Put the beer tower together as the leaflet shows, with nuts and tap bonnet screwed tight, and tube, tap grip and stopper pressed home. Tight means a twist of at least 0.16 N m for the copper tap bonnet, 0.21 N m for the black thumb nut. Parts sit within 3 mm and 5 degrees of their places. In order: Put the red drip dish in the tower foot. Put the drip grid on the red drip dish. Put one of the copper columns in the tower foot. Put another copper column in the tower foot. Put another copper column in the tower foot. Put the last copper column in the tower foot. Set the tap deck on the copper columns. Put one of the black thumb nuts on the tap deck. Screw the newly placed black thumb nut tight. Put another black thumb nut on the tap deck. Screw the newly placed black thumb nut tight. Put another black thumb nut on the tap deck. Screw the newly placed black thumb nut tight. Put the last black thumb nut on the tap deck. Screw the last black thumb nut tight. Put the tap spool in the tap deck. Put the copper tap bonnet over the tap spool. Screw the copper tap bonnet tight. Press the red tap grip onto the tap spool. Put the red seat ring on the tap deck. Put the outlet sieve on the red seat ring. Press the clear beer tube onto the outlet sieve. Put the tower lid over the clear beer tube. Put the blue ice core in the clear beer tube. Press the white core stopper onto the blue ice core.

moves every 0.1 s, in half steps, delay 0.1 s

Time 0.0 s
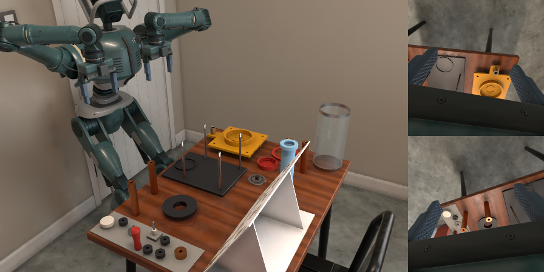C529 R403626554500600500563500578110e329573563 L447629613500600500563500577110e490587674

hold
B503498501
B510494503
B520488505
B530482507
B538476510
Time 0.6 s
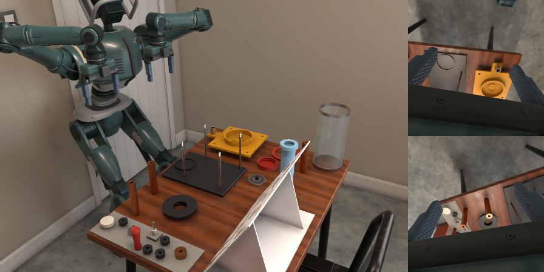C529 R406626548500600499562500579110e331573558 L449629608500600499563501578110e492587670

B546472512
B552469513
B556467514
B558465515
B558465515
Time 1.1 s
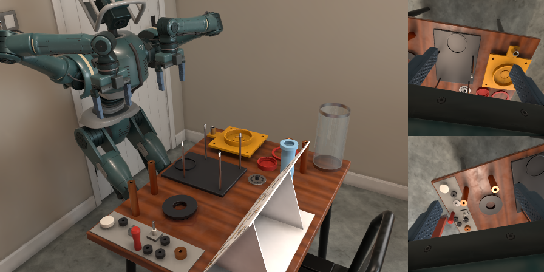C529 R425626517500600499558500582110e350573522 L465629579500600499558500581110e505587642

B556466515
B553468514
B549470513
B542475511
B533480509
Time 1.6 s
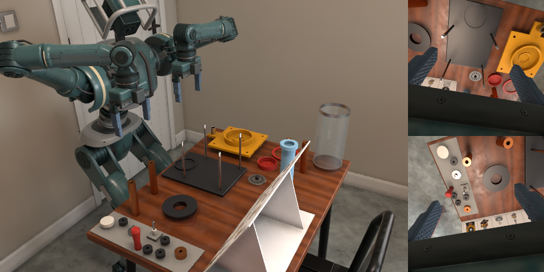C529 R444626490500600500554500584110e369573491 L481629553500600500554500584110e517587619

B524485506
B514491503
hold
hold
hold
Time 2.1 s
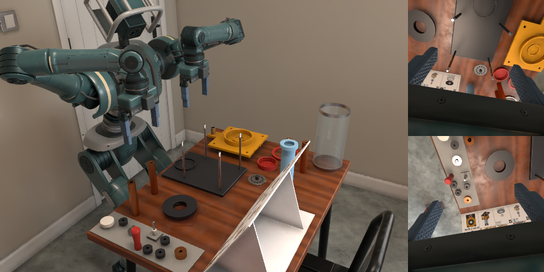C529 R448626483500600500553500585110e374573483 L485629547500600500553500585110e521587613

hold
hold
hold
hold
L518518503500500500482
L538538505500498500500
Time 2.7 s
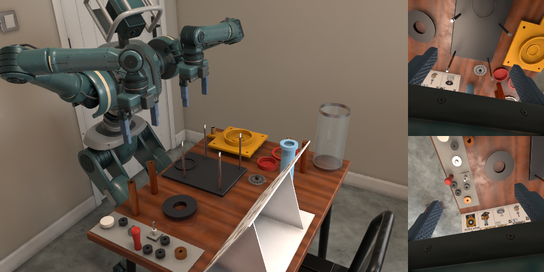C529 R448626483500600500553500585110e374573483 L485629547500600499553500584109e521587613

L557558510500486500500
L570570512500472500500
L579580511500462500500
L584586513500458500500
L585586514500460500500
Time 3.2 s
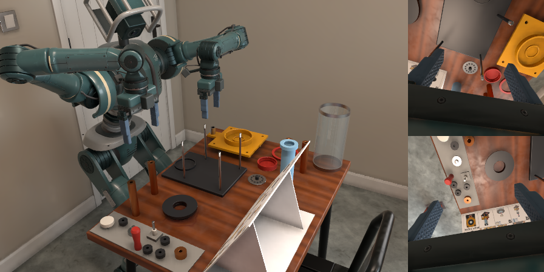C529 R448626483500600500553500585110e374573483 L500644550500600500538500593092e527596620

L585584514500460500500
L585584514499458498500
L584584513499460498500e510538524
L584584513500460500500e507534519
L584584513500460500500
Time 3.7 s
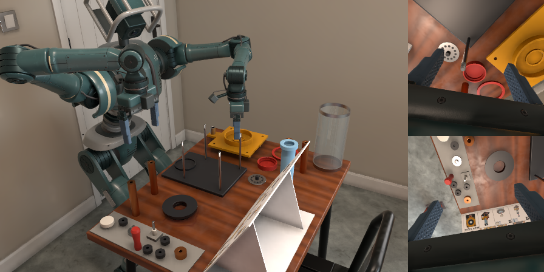C529 R448626483500600500553500585110e374573483 L525669553500600499497501600092e531609629

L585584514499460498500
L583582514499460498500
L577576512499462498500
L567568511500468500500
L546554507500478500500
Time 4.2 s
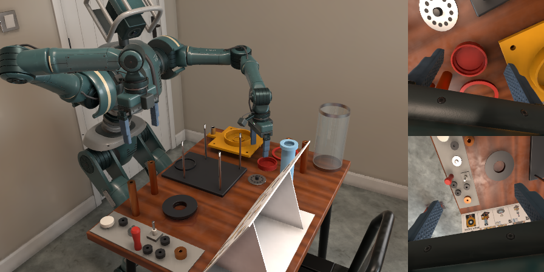C529 R448626483500600500553500585110e374573483 L545688557500600499465501594092e531619630

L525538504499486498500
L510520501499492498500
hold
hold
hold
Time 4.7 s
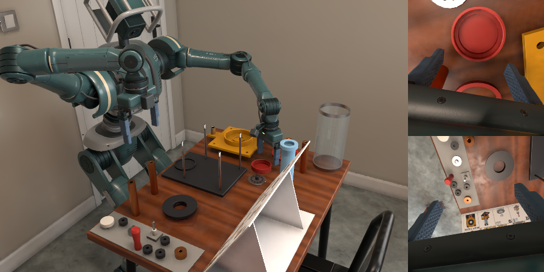C529 R448626483500600500553500585110e374573483 L551697558500600499453501588092e531623628

hold
L498488497500492500500
L494476494500482500500
L484472489500464500500
L476476484500448500500
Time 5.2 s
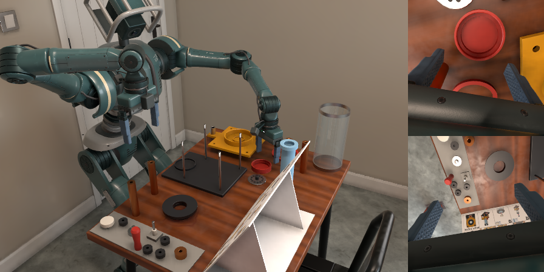C529 R448626483500600500553500585110e374573483 L550694557500600499445501584092e531622628

L473486481500438500500
L475498482500432500500
L484514489500438500500
L493526497500450500500
L500528500500464500500
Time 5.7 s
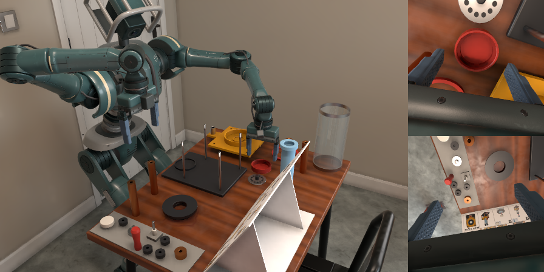C529 R448626483500600500553500585110e374573483 L545694553500600499408501539092e531622626

L500522500500478500500
L500512500500490500500
hold
hold
hold
L500512500
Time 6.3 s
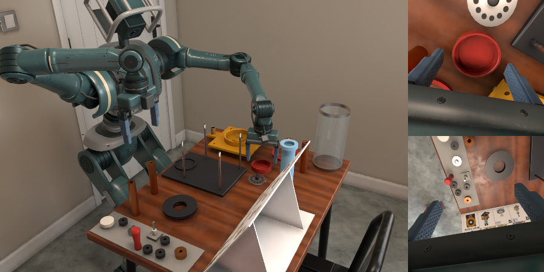C529 R448626483500600500553500585110e374573483 L545697553500600499404500530092e530624625

L500524500
L498530501
L500526500
L500516500
hold
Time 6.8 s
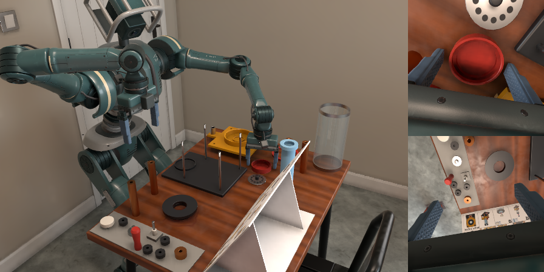C529 R448626483500600500553500585110e374573483 L545703553500600499405500530092e530627624

hold
L500500500500500500472
hold
hold
hold
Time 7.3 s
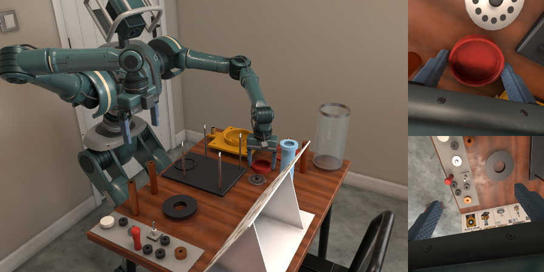C529 R448626483500600500553500585110e374573483 L545703553500600499405500530076e530627624

hold
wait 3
L500474500
L500444500500502500500e505464509
L500414500500508500500
L500396500500514500500
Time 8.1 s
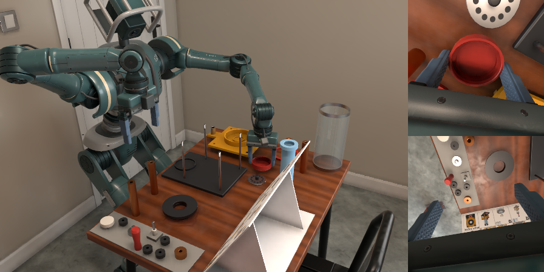C529 R448626483500600500553500585110e374573483 L545696553500600499405501531075e531621626

L500384500501520502500
L496380500501524502500
L482380501500526500500
L464388503500526500500
L433410505500528500500
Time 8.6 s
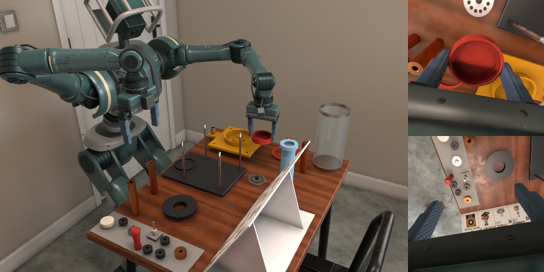C529 R448626483500600500553500585110e374573483 L542665554500600499413501550075e531607629

L406434507501528502500
L388460508501526502500
L381480508500526500500e496476500
L377492508500526500500
L375500509501526502500
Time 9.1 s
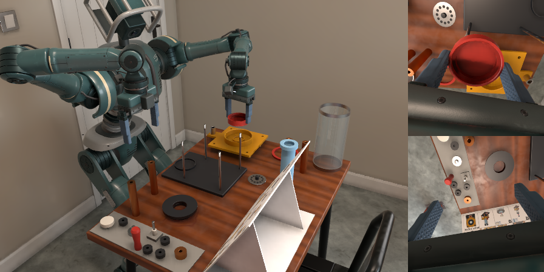C529 R448626483500600500553500585110e374573483 L516652556501600499428501570075e530599630

L375506509501526502500
L378512510499526503500
L381526508499526503500
L386542507501528502500
L406566507500526500500e486520441
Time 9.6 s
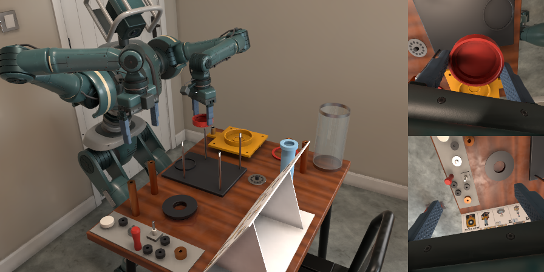C529 R448626483500600500553500585110e374573483 L487655558500600499445501583075e528599622

L429590505500526500500e491536450
L458610504499526503500e495552464
L482618501499526503500e497564476
L496610500500524500500
L500596500500522500500
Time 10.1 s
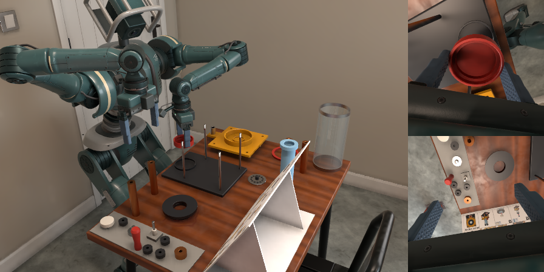C529 R448626483500600500553500585110e374573483 L471682559499600500469500595075e525613609

L500570500500516500500
L500548500500510500500
L500524500
hold
hold
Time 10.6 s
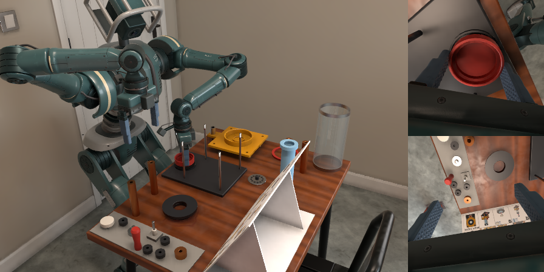C529 R448626483500600500553500585110e374573483 L470696559499600500479500598075e525620608

hold
hold
L502502499
L503506498498500501500
L503512501
L501514502
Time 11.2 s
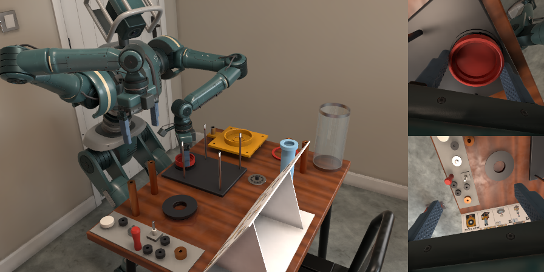C529 R448626483500600500553500585110e374573483 L471697559499600499479501598075e525620608

L500514500
L499512498
L500508500
hold
hold
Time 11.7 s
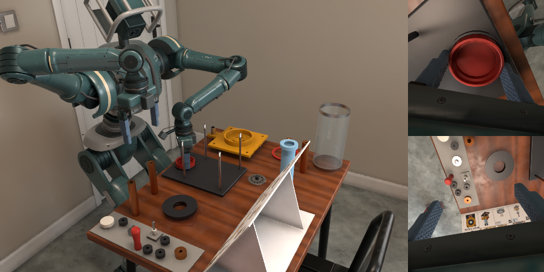C529 R448626483500600500553500585110e374573483 L471700559499600499479501598075e525622608

L500500500500500500517
hold
hold
hold
hold
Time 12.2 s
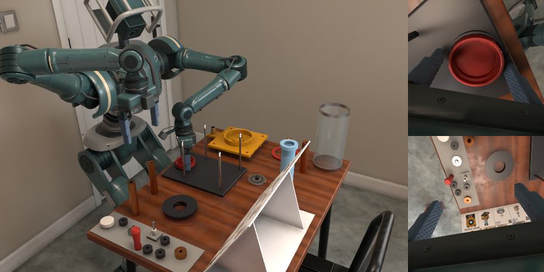C529 R448626483500600500553500585110e374573483 L471700559499600499479501598092e525622608

hold
L502478499
L507454496500498500500
L533444481499486498500
L559452463500472500460
L582472446500454500460
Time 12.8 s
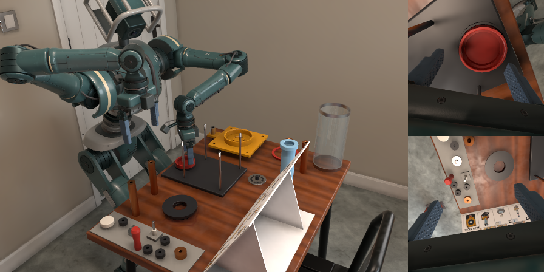C529 R448626483500600500553500585110e374573483 L477690555499600499469501595086e526616611

L594490439500440500460
L599498436502434499460
L598496435500434500461
L600492429500432500500
L596492431499434498500
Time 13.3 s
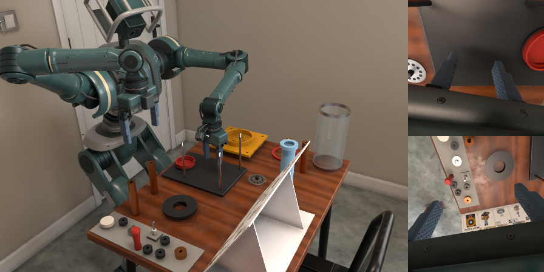C529 R448626483500600500553500585110e374573483 L503688538499600499422500562052e525617609

L596490431499438498500
L598490437499448498500
L600506464500470500500
L597524496499490498500
L582540528
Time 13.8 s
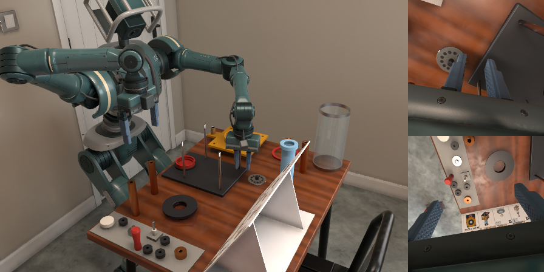C529 R448626483500600500553500585110e374573483 L526687526499600499404499529029e521619601

L560546546
L536544541
L520534525
L509520511
hold
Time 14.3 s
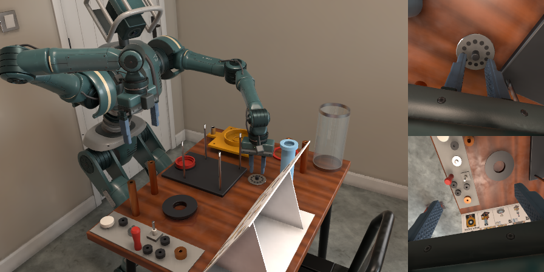C529 R448626483500600500553500585110e374573483 L538697534500600499404500530029e524625607

hold
hold
L500514500
L498528501
L498534501
L500526500
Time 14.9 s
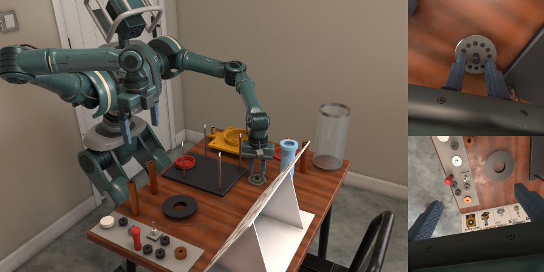C529 R448626483500600500553500585110e374573483 L538702535500600499405500530029e524628607

L500516500
hold
hold
L500500500503500501471
hold
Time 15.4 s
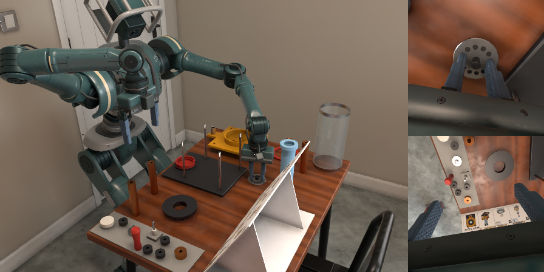C529 R448626483500600500553500585110e374573483 L538704535500600499405500530026e523629606

L500500500500500500500
L500500500
hold
hold
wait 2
L500474500500502500500
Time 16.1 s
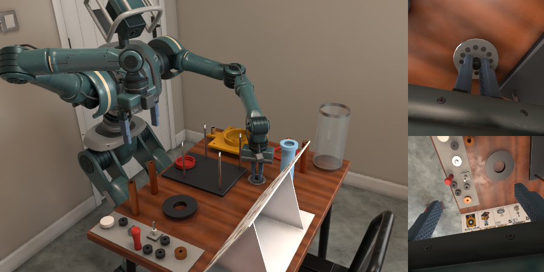C529 R448626483500600500553500585110e374573483 L538704535500600499405500530012e523629606

L500446500500504500500e509464507
L502418499500508500500
L500404500500514500500
L500390500500518500500
L497384502500518500500
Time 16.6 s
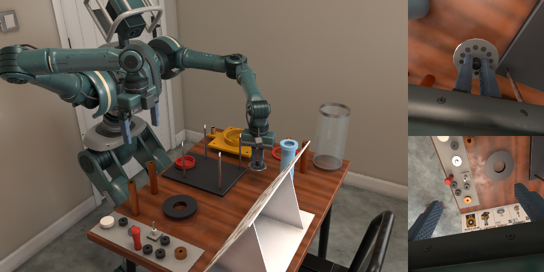C529 R448626483500600500553500585110e374573483 L538683535500600499408501539012e525617609

L486384504501518502500
L470386508501518502500
L442406520500520500500
L416426531500520500500
L397454538500520500500
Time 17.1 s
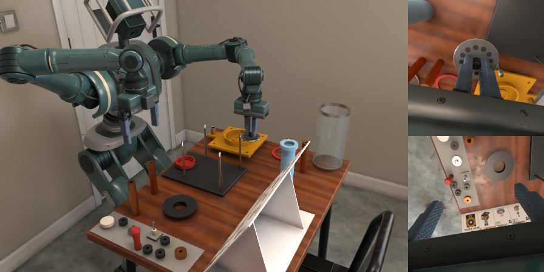C529 R448626483500600500553500585110e374573483 L529658538501600499415501553012e526605613

L389478540501518502500
L385500541501518502500e503484521
L383514542501518502500
L387532541501518502500
L392548538501518502500
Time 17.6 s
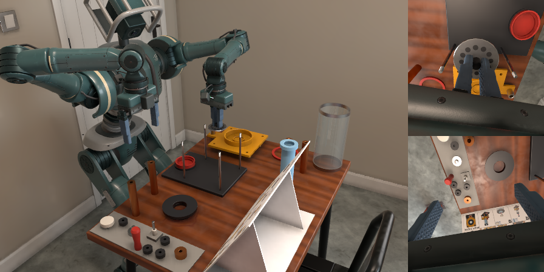C529 R448626483500600500553500585110e374573483 L497656550501600499427501568012e527599619

L398562535501520502500
L404572534501520502500
L419584527499518503500
L433598524498518501500
L456600517500514500500e493546469
